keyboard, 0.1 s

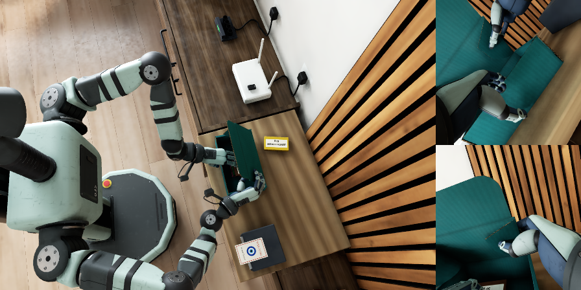R 114 996 256, 25 25 93, 93 -33 -16, 5, tips 13 32 103, 18 47 104, 3 52 105, -11 56 103. L 34 1097 310, 44 90 -1, -90 44 4, 62, tips 12 -2 104, 18 -77 105, 3 -77 105, -10 -77 103. Base. Camera 1135, 0 94 33, 100 0 0

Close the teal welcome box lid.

R> a3 f3 s1 q2 j1 x5 thumb 0 -2 0 index 0 2 1 middle 0 1 1 ring 0 2 0 L> x4
